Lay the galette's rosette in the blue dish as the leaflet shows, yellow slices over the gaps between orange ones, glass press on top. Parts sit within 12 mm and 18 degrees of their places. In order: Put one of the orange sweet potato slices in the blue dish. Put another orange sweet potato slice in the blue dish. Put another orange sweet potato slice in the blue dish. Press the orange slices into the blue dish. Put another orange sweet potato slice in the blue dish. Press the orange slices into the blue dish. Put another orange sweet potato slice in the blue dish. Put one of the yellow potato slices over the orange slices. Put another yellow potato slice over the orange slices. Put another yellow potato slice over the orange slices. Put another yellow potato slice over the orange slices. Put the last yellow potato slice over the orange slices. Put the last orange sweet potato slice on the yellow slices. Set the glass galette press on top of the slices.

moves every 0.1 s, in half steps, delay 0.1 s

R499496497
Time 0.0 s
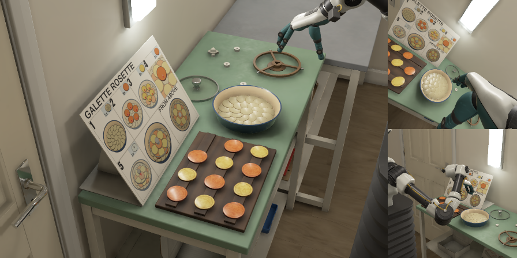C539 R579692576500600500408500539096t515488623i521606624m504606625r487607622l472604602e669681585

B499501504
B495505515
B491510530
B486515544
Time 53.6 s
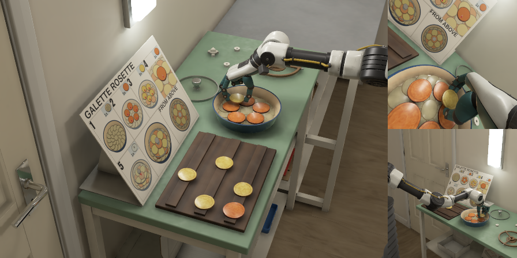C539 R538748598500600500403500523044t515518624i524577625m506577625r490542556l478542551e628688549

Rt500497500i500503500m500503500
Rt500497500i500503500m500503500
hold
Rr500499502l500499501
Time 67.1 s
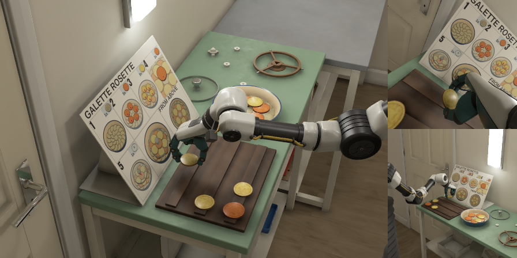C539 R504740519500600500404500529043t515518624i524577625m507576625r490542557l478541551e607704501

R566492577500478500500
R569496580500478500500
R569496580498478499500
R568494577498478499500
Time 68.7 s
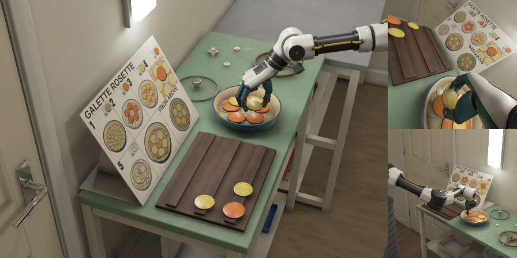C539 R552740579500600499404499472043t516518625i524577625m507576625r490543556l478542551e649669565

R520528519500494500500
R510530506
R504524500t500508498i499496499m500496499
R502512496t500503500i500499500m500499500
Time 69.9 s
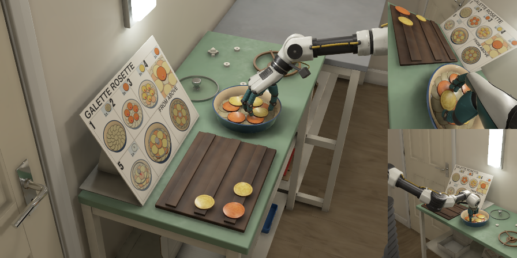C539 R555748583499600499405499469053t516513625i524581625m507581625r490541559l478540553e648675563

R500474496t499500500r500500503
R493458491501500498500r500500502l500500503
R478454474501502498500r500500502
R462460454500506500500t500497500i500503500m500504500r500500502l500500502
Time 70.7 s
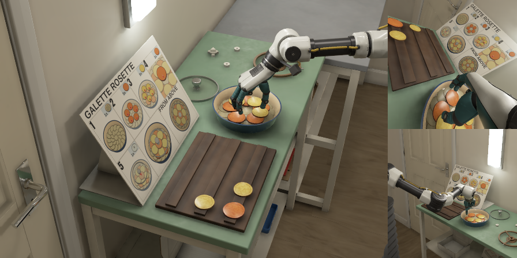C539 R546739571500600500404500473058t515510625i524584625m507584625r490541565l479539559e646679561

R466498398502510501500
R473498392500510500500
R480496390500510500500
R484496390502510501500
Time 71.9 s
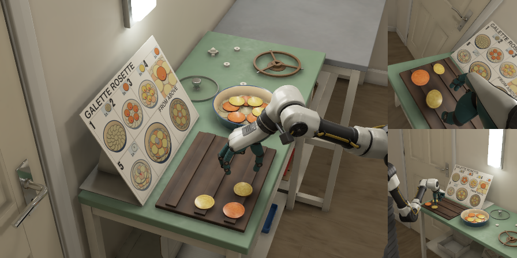C539 R537740502500600500400500496059t515510625i524584625m507584625r490541566l479539559e635720499

R502518484
hold
R501498498
hold
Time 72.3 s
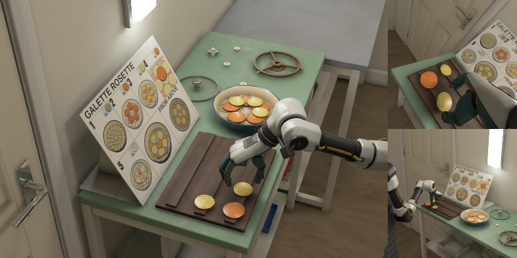C539 R537744499501600500400501497059t515510625i524584625m507584625r490541566l479539559e636720496

R502500496
R502514496501500503500
R501530498
R501532498
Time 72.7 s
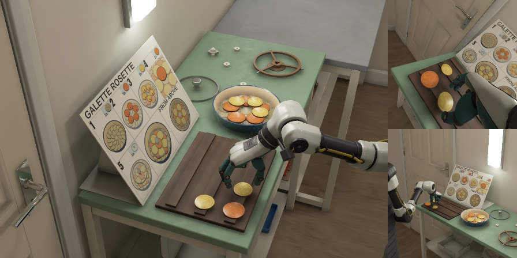C539 R537748499500600500400500497059t515510625i524584625m507584625r490541566l479539559e637721495

R501524498t500506500i500494500m500494500
R501514498t500502500i499499500m500499500
Rt500506500i499497500m500497500r500500499l500500499
Ri500495500m500495500r500499500l501500500
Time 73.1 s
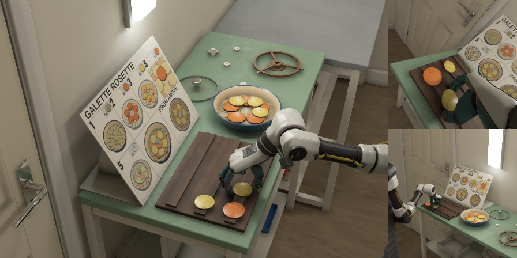C539 R537751499500600500400500497053t515513625i524581625m507582625r490541566l479539559e638721495

Ri500495500m500495500l500500501
R501498498t500499500i500495500m500495500l500500501
Rt500502500i500499500m499500500
Rt501508499i500498500m500498500r500501499l500500499
R501496498t501513498i500497499m500497499r500500497l501500497
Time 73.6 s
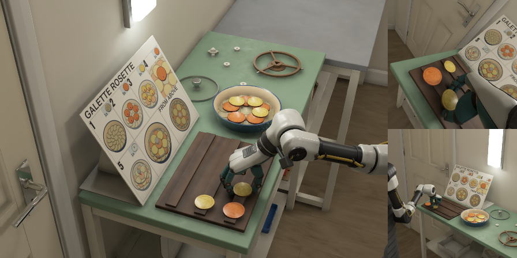C539 R537751499500600500400500497048t515514625i524577626m506577625r490540566l479539560e638721495

R501488498i500496499m500495499
R501476498t500512498i499493499m500493498r500500497l501501497
R501464498r500500497
R501458498l500500498
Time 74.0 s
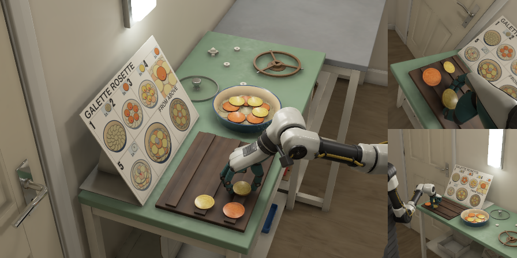C539 R537749499500600500400500497044t515518624i524577625m507577625r490540562l479540556e637721495

R501470498t501511499r500500497l500500498
R501486498
Rr500501497l500501498
hold
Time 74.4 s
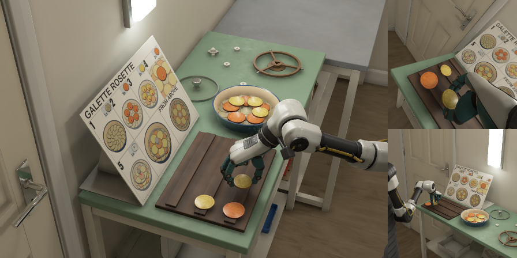C539 R537744499500600500400500497043t515518624i523576625m507576625r491540559l479540554e636720495

R502494501r499501498l500501498
R504482512500502500500
R503470529500506500500
R506472554500508500500r500502499l500501499
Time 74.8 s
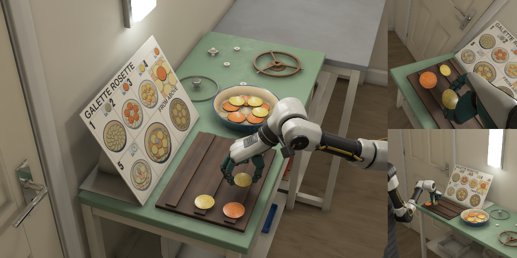C539 R537742501500600500400500498043t515518624i523576625m507576625r490541557l478541552e636720499

R510482575500510500500
R512490593500512500500
R512494602500514500500
R513496607500514500500
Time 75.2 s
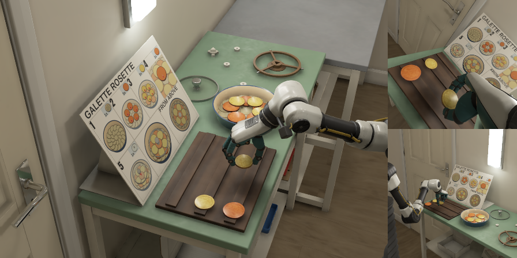C539 R538739519500600500400500506043t515518624i523576625m507576625r490543556l478542551e639715520

R513496607500514500500
R513496607500514500500
R513496605500514500500
R513496607502514501500
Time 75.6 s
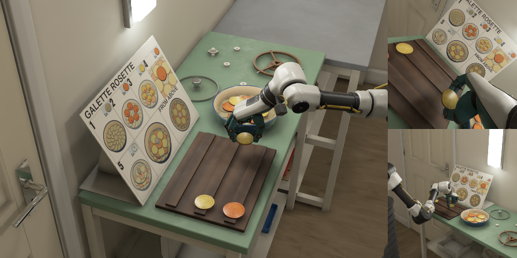C539 R541739543500600500401500516043t515518624i523576625m507576625r490543556l478542551e645702542

R511496606502514501500
R511500606500514500500
R513508600500512500500
R510522575502510501500
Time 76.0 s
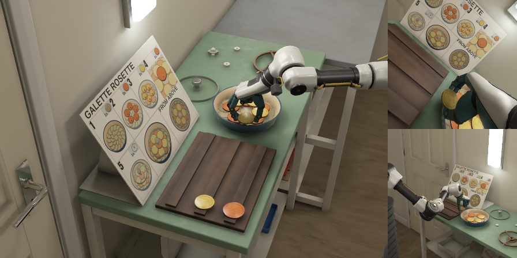C539 R543739566500600499404500526043t515518624i523576625m507576625r490543556l478542551e647690554

R507534552502508501500
R503534525
R502526505t501508499i500496500m499496500
R502514496t500503500i500499500m500499500
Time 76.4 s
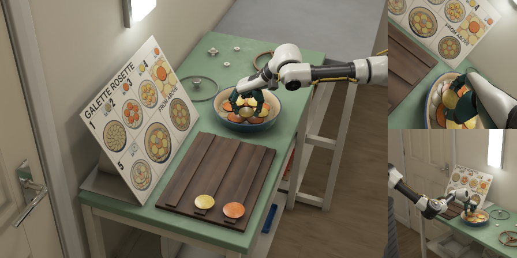C539 R544746576500600500405500531043t515518624i523576625m507576625r490543556l478542551e646691553

R502506496t500499500i500501500m500501500
Rt500497500i500503500m501503500
Rt500496500i500504500m500504500
hold
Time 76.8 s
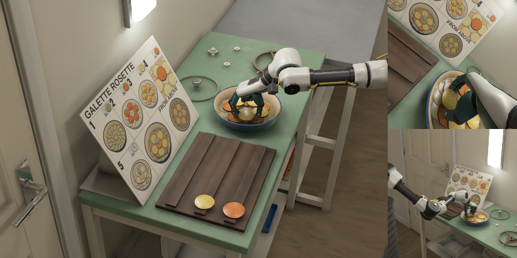C539 R544748576500600500405500531048t515515625i524579625m507579625r490543556l478542551e646693551

Ri500501500m500501500r500499502l500499501
R499492497r500497503l501498505
R498476495r500498506l500499503
R496456488r500499504l501498505
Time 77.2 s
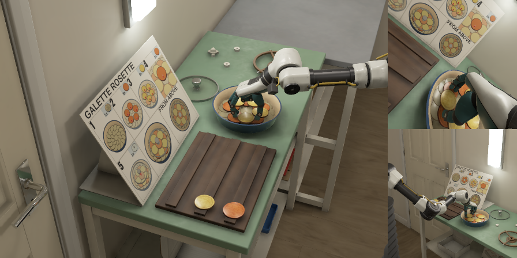C539 R544748576500600500405500531053t515513625i524581625m507580625r490541559l478541554e646692552

R489452463500498500500l500499504
R477460434498496499500t500497500i500503500m500504500r500500502
R467476411500496500500r500500502l500500502
R462488398500496500500r500500502
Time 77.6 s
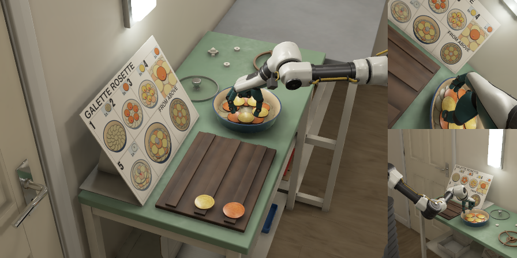C539 R540739566500600500404500529056t515511625i524582625m507582625r490540563l478539558e643695548

R460496391500494500500r500500502l501500501
R459496393500494500500r500500502
R459498393500496500500r500500502
R461498394500496500500
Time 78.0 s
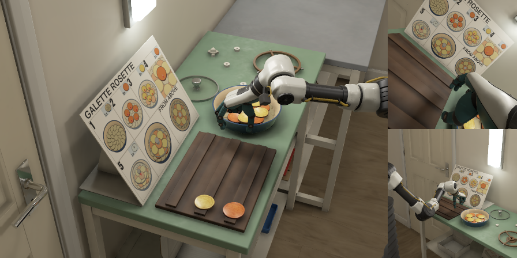C539 R532739543500600500403500526059t515510625i524583625m507584625r490540565l479539559e633708528

R462498392500494500500
R461498394501494498500
R459498393500494500500
R459498393
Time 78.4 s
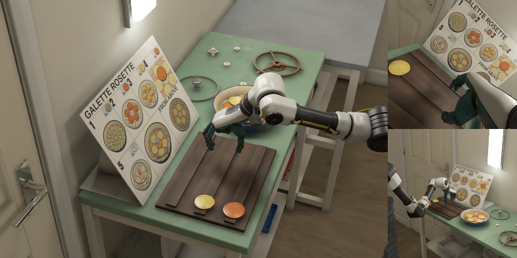C539 R523739520500600500402500522059t515510625i524583625m507584625r490540566l479539559e622713505

R463496394500496500500
R462498396500494500500
R467504407
R472510420502496501500
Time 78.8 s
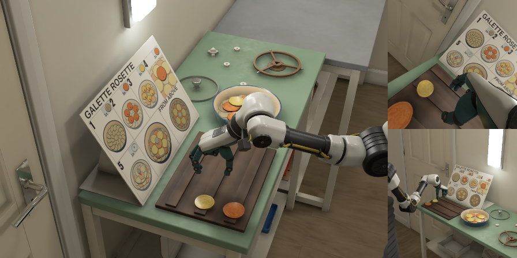C539 R515739498500600499402500518059t515510625i524583625m507584625r490540566l479539559e615711486

R480518442
R489524463499498502500
R496516483
R502504494
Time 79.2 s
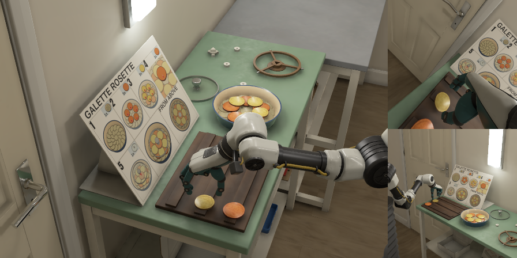C539 R511744487500600500401500516059t515510625i524583625m507584625r490540566l479539559e613710479

R503496499500500500500
hold
R501498498
R503514499
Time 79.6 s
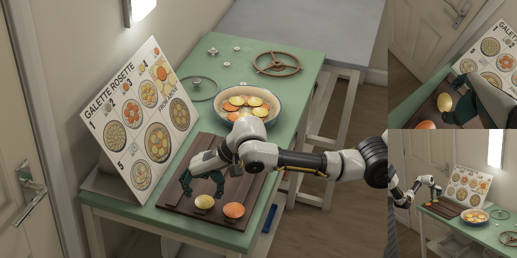C539 R511744487500600500401500516059t515510625i524583625m507584625r490540566l479539559e613709479

R504528500
R504532500
R503524499t500505500i500494500m500494500
R503512499t500501500i500499500m500499500
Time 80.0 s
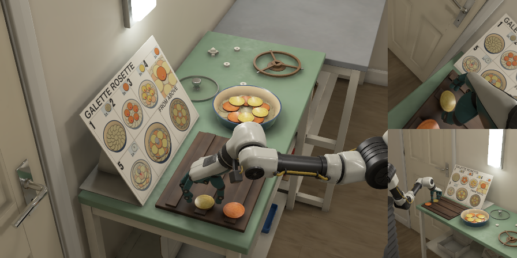C539 R511750487500600500401500516059t515510625i524583625m507584625r490540566l479539559e614710480

Rt500506500i500497500m499497500r500500499l500500499
Rt500504500i500495500m500495500r499500500l500499500
Ri500495500m500495500
R501498498t500504500i500495500m500495500r500500501l500500501
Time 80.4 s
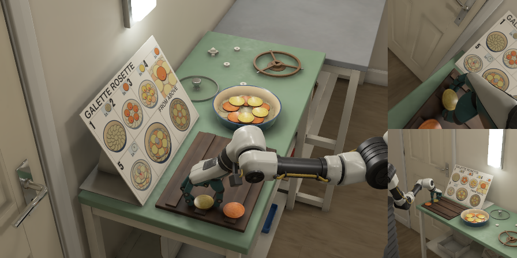C539 R511751487500600500401500516048t515515625i524578626m506578625r490540566l479539559e615710480

Rt500503500i500499500m500499500
Rt500507499i500498500m500498500r500500498l500501499
R503494499t501512498i499496499m500497499r500500497l501500497
R503486499t501512498i499495499m500496499r500500497l501500497
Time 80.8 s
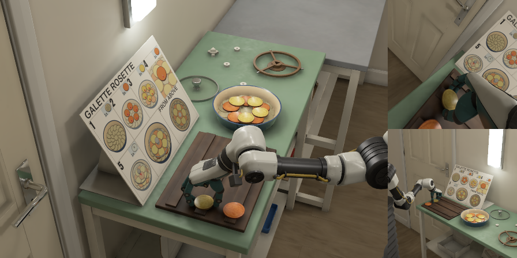C539 R511751487500600500401500516045t515517624i524577626m506577626r490540564l479539558e614710480

R503476499t501512498i499493499m500493498r500500497l501501497
R501464498r500500497
R502458496i500492499r500500497l500500498
R502470496i500493499r500500497l500500498
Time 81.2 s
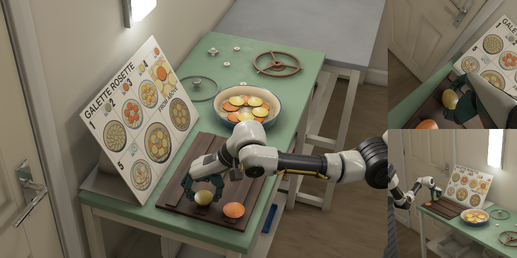C539 R511746487500600500401500516043t515518624i524576625m506576625r490540561l479540556e614710479

hold
Rr500501497l500501498
R503496499
R502492501
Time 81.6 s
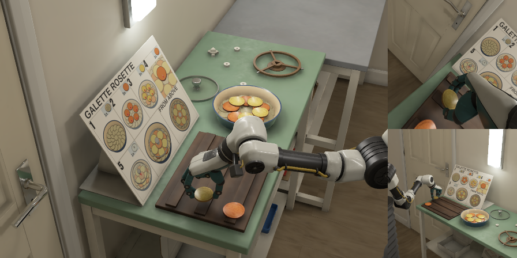C539 R511744487500600500401500516043t515518624i524575625m507576625r490541558l478541553e614710479

R505482513r500501499l500501498
R509470530502498501500
R515472554
R520480573500496500500i499494499r499501499
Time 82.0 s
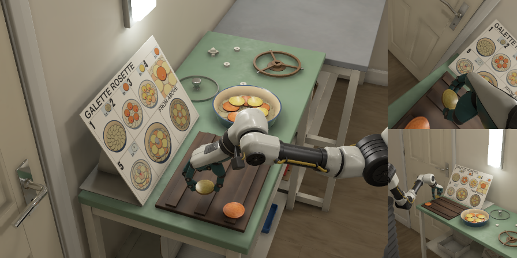C539 R512740492500600500401500516043t515518624i524575625m507576625r490541557l478542551e614710482

R525488592
R528494602500496500500
R527494604500496500500
R527494604500496500500
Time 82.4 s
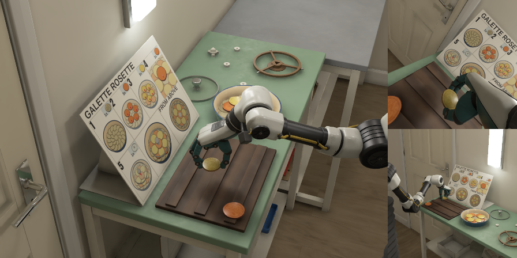C539 R517739515500600500401500513043t515518624i524575625m507576625r489542556l478542551e618711504

R526494601500496500500
R528496602500496500500
R528496602500496500500
R527496604500496500500
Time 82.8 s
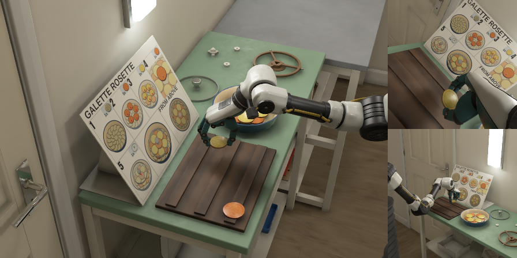C539 R522739538500600500400500509043t515518624i524575625m507576625r489542556l478542551e624707525

R527496604500496500500
R527494604500496500500
R528496602500496500500
R529496605500496500500
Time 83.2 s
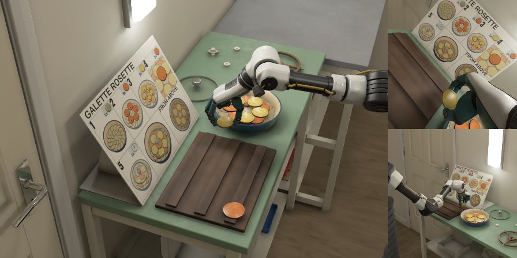C539 R528739561500600500400500506043t515518624i524575625m507576625r489542556l478542551e630697541

R526500601500496500500
R525508597502496501500
R520522573
R513532547502498501500
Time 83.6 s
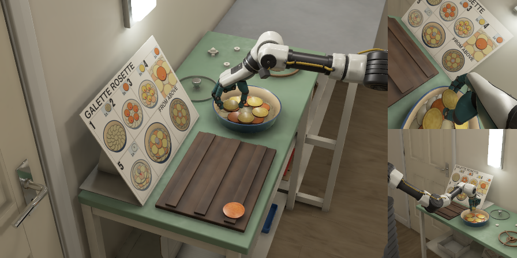C539 R532742582500600500400500503043t515518624i524575625m507576625r489542556l478542551e629690548

R508532523
R504526506t501508499i499496499m500496499r500501500
R502514496500500500500t500503500i500499500m500499500
R502504496t500499500i500501500m500501500r500499500
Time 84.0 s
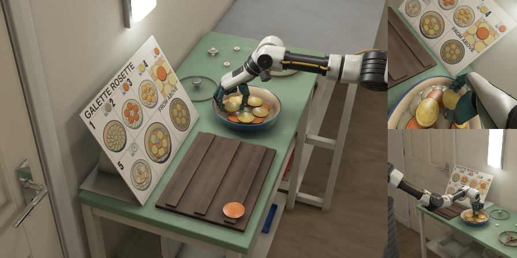C539 R533748585500600500400500503044t515517624i524576625m507576625r490543556l478542551e627690547

Rt500497500i500503500m500503500r500499500
Rt500497500i500504500m500504500
hold
Rr500499502l500499501
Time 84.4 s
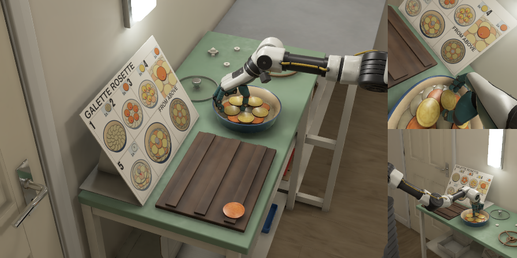C539 R533748585500600500400500503051t515514624i524580625m507580625r490542556l478542551e627690546

R502492496t500499500r500498503l501497503
R502474494r500499506l500499504
R503456488l501499503
R502452462500498500500r500500503l500501504
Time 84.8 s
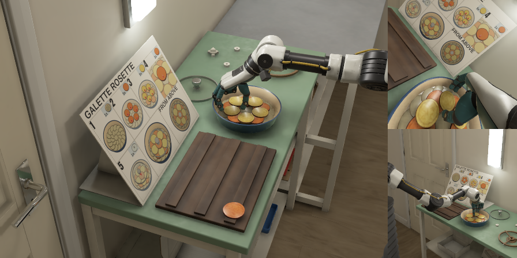C539 R533744584500600500400500503052t515513624i524580625m507581625r490540562l478540555e629689548

R500460431500496500500t500495500i500506500m500506500r500500502l501499504
R498474409500494500500r500500502l501499504
R496488393500492500500r500500502
R496496388498492499500t500498500r500500502
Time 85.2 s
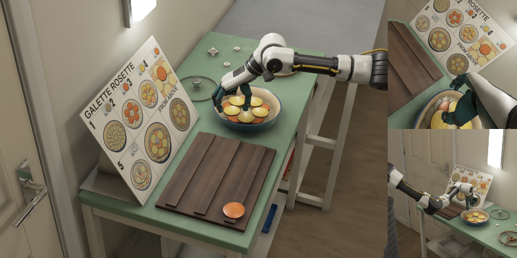C539 R533739566500600501400500498062t515509624i524586625m507586625r490540564l479539559e635693548

R496498388498492499500
R496498388500492500500
R498498389500492500500
R498496389500492500500
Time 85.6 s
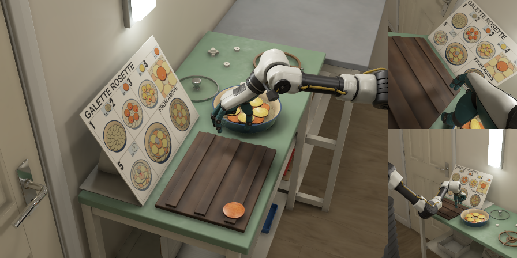C539 R532739545500600501400500494063t515508624i524586625m507586625r490540566l479539560e635700541

R497496386500492500500
R496498388500492500500
R496498388498492499500
R495496390498492499500
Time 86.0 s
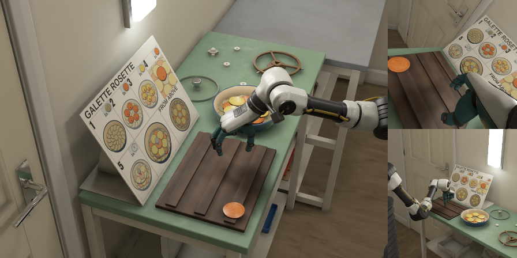C539 R531739518500600500401500487063t515508624i524586625m507586625r490540566l479539560e632713518

R495498390500492500500
R496498388500492500500
R497498391500494500500
R498502400500494500500
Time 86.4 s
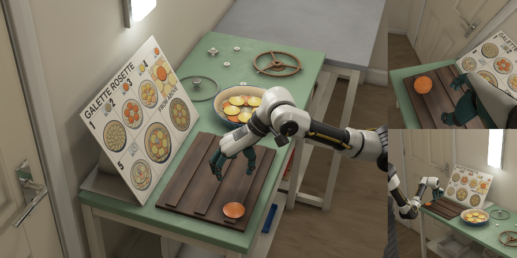C539 R530739494500600500402500482063t515508624i524586625m507586625r490540566l479539560e628718494

R499510413500494500500
R499520439500496500500
R501526461500496500500
R501518481
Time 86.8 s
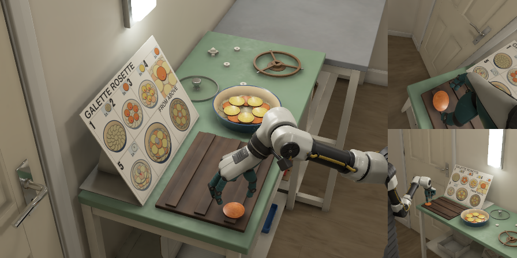C539 R530743480500600500402500478063t515508624i524586625m507586625r490540566l479539560e629718481

hold
hold
hold
R501514498
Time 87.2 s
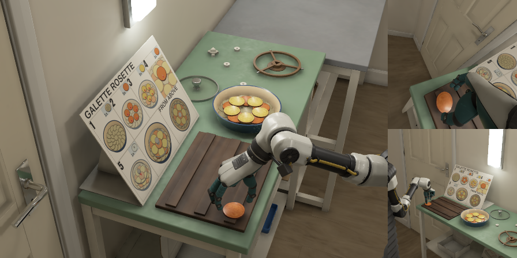C539 R530744480500600500403500478063t515508624i524586625m507586625r490540566l479539560e629718480

R500530500
R500534500
R500524500t500506500i500494500m500494500
R503512499t500502500i500499500m500499500
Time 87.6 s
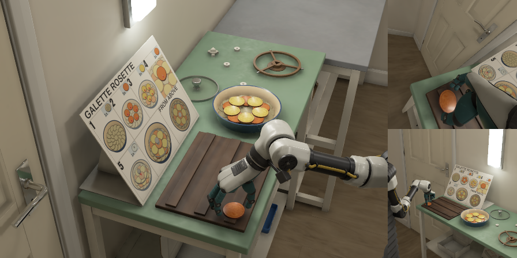C539 R530751480500600500403500478061t515509624i524585625m507585625r490540566l479539560e630718481

R503502499t500506500i499497500m500497500r500500499l500501499
R501498498i500495500m500495500r500500501l500501500
Rt500504500i500495500m500495500r500500501
Rt500499500i500499500m500495500
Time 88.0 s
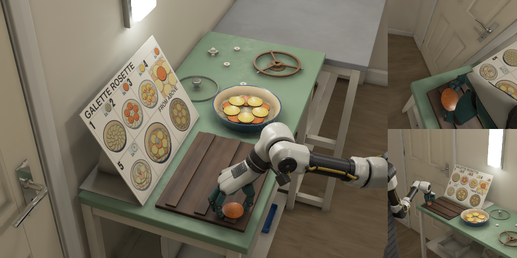C539 R530751480500600500402500478052t515513625i524580625m507580625r490540566l479540559e630718481

Rt500501500m499500500
Rt500506500i500497500m500499500r500500499l500500499
Rt501511499i500495500m500497499r500500497l500500497
R501488498t501512499i500494500m500495499
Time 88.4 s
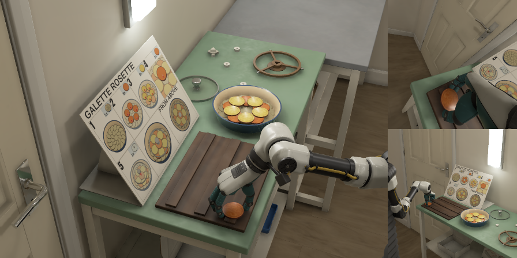C539 R530751480500600500402500478050t515514625i524580625m506580625r490540565l478540558e630718481

R501476498r500500497l501500497
R502462496t500511498i499492499m500493499r500500497
R503458497t500511498r500500497l501501498
R503470499r500500497l500501498
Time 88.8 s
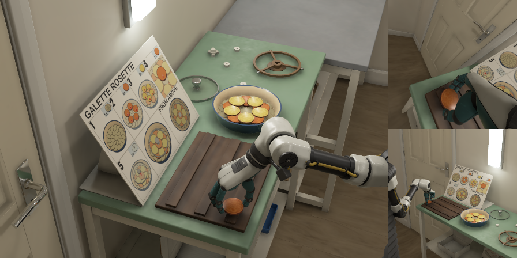C539 R530745480500600500402500478048t515515624i524578625m506578625r490540561l479540555e629718480

hold
Rt501512499r500501497l500500498
hold
R502494501r500501498l500501498
R504482510500502500500
